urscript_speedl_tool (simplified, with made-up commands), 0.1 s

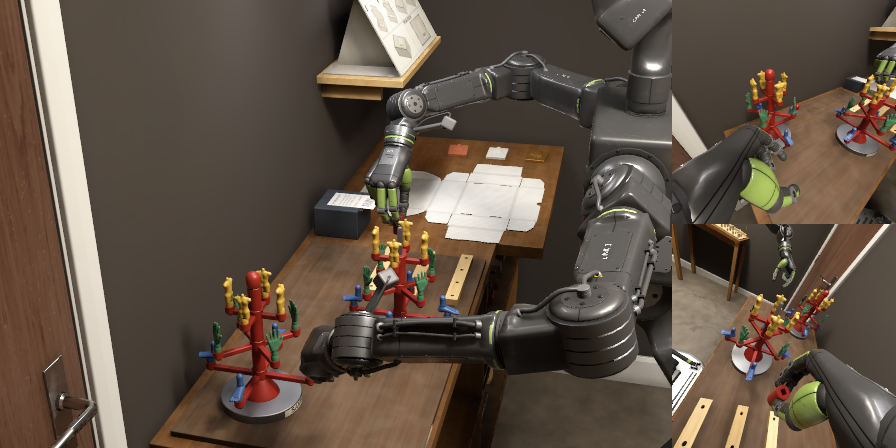R 104 734 1636, 11 99 -7, -53 0 -85, 14, tips 15 33 124, 23 62 125, 6 61 125, -11 43 56, -22 42 51. L 2 761 1154, 35 79 50, 82 0 -57, 23, tips 15 -20 125, 15 -73 125, 7 -43 74, -10 -41 66, -22 -39 60. Base. Camera 926, -1 42 91, 100 3 0

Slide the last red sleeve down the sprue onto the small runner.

right: speedl(in_tool([0.096, 0.178, -0.193, 0.18, 0.00, -1.31]), a=5)
right: rq_move(255)
right: set_thumb([0.004, -0.020, 0.010])
right: set_index([0.000, 0.000, 0.000])
right: set_middle([0.000, 0.000, 0.000])
right: set_ring([0.000, 0.000, 0.000])
right: set_little([0.000, 0.000, 0.000])
left: speedl(in_tool([-0.004, -0.003, 0.000, 0.00, 0.00, 0.00]), a=5)
left: rq_move(194)
left: set_thumb([0.000, 0.000, 0.000])
left: set_index([0.000, 0.000, 0.000])
left: set_middle([0.000, 0.000, 0.000])
left: set_ring([0.000, 0.000, 0.000])
left: set_little([0.000, 0.000, 0.000])
set_base([0.000, 0.000, 0.00])
